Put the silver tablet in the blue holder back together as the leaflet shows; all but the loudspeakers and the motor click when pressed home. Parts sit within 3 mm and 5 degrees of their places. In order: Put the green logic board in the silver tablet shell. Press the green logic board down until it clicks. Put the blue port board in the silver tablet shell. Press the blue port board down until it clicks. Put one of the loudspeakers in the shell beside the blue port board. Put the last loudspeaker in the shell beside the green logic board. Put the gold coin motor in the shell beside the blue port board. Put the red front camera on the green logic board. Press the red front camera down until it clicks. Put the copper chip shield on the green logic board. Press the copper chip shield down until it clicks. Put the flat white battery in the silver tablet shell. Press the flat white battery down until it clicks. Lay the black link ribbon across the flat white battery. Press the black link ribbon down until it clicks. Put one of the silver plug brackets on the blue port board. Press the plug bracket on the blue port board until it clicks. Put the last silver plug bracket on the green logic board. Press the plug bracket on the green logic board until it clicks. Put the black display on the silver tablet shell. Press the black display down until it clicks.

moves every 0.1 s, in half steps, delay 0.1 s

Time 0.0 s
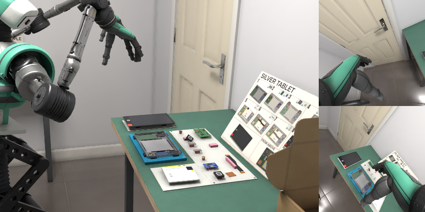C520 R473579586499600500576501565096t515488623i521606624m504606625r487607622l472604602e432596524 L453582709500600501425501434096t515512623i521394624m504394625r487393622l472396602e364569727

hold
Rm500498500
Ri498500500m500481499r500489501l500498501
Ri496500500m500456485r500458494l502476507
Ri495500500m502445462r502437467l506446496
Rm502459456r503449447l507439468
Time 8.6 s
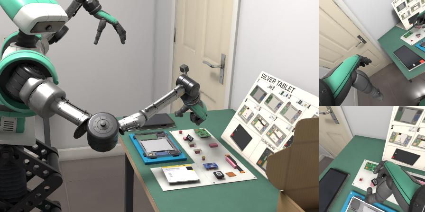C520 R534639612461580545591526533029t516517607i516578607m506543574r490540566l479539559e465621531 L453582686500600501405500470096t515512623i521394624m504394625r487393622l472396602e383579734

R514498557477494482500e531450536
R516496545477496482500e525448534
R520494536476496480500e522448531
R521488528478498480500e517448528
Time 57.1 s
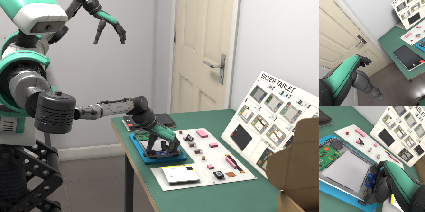C520 R511659572498600503596501527030t516516607i516576608m506544566r490541559l478540553e441593494 L453582686500600500405500470096t515512623i521394624m504394625r487393622l472396602e383579734

hold
R500498500
R498492499499500502500
R493488497499500504500
R478488491494500510500t500501500i500499500m500499503r500500502l501499502
R465494486490498515500m500499505r500499504l501498503
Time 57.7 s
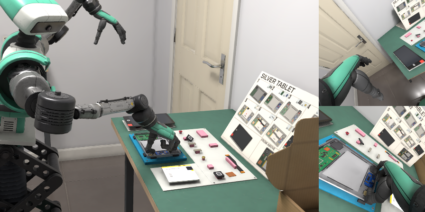C520 R510657571497600503596502527031t516516607i516578608m506544567r490541560l478540553e440593494 L453582686500600500405500470096t515512623i521394624m504394625r487393622l472396602e383579734

R466496488490498515500m500500505r500499505l501498503
R477498493493500512500m500500504r500499503l500500502
R491498496m500500503r500500502l500500502
Rr500500502
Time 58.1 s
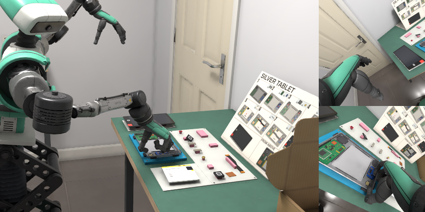C520 R504657569486599496595514527029t516517607i516577608m506544573r490540564l479539557e439592494 L453582686500600500405500470096t515512623i521394624m504394625r487393622l472396602e383579734

Rl500500502
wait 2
R498502499
R498508499
R500514500
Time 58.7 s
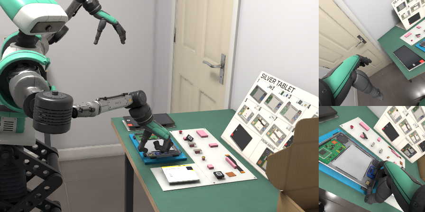C520 R503657569486599496595514527029t516517607i516577608m506543574r490540566l478539559e439592494 L453582686500600500405500470096t515512623i521394624m504394625r487393622l472396602e383579734

R500518500
R498520499
R496520499
Ri499503503
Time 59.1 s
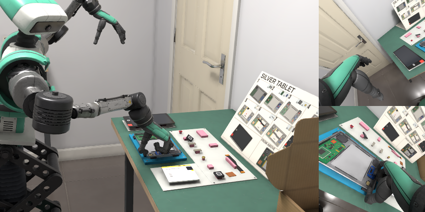C520 R504658569488599497595512527028t516517607i517575605m506543574r490540566l478539559e439593494 L452582686500600500405500470096t515512623i521394624m504394625r487393622l472396602e383579734

hold
Ri499504505
hold
R496518499i499505505
